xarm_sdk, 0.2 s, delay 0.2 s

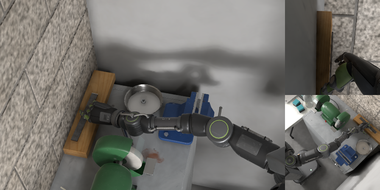R 776 -341 947, 46 -66 -60, 89 35 30, 62, tips 16 -2 113, 16 101 108, 6 50 70, -12 46 64, -26 43 58. Camera 305 592 2421, 17 -57 -80, -97 -24 -3
arm.set_servo_cartesian([775.6, -341.3, 947.2, 153.2, 47.9, 90.8])
arm.set_gripper_position(627)
arm.move_thumb(16.0, -2.4, 113.0)
arm.move_index(16.5, 100.8, 108.2)
arm.move_middle(6.3, 49.9, 70.5)
arm.move_ring(-11.8, 46.0, 63.5)
arm.move_little(-25.8, 43.5, 57.9)

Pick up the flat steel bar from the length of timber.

arm.set_servo_cartesian([775.9, -341.5, 947.7, 153.2, 47.9, 90.9])
arm.set_gripper_position(629)
arm.move_thumb(16.0, -2.1, 112.8)
arm.move_index(16.9, 101.2, 108.1)
arm.move_middle(6.3, 49.9, 70.3)
arm.move_ring(-11.8, 46.0, 63.6)
arm.move_little(-25.7, 43.5, 58.0)
